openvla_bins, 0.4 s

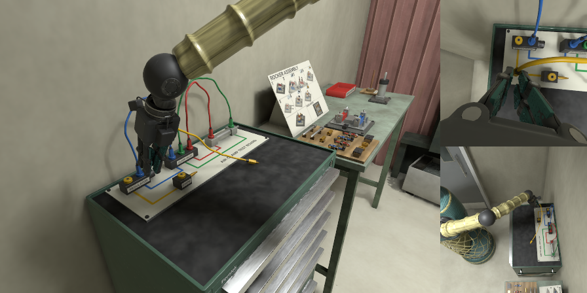R -170 40 670, -29 76 59, 77 -18 61, 13. Base. Camera 486, -3 -88 -47

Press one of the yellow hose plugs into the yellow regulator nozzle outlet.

80 119 168 169 99 118 16 128 128 128
